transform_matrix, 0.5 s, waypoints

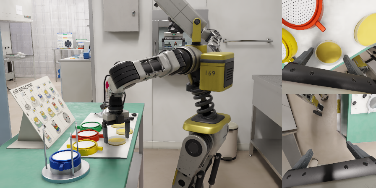R 330 -330 372, 0 0 -100, 79 61 0, 110. L 268 333 29, -1 0 -100, -38 -92 0, 98. Base. Camera -503 1298 496, 54 -82 -21, -84 -55 -1
right matrix: -0.610 0.792 0.001 0.330 0.792 0.610 -0.001 -0.330 -0.001 0.000 -1.000 0.372; gripper: 0.110
left matrix: 0.923 -0.385 -0.009 0.268 -0.385 -0.923 0.001 0.333 -0.009 0.003 -1.000 0.029; gripper: 0.098
base: 0.000 0.000 0.000

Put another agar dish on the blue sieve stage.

left matrix: 0.923 -0.385 -0.008 0.267 -0.385 -0.923 0.002 0.333 -0.008 0.002 -1.000 0.027; gripper: 0.082
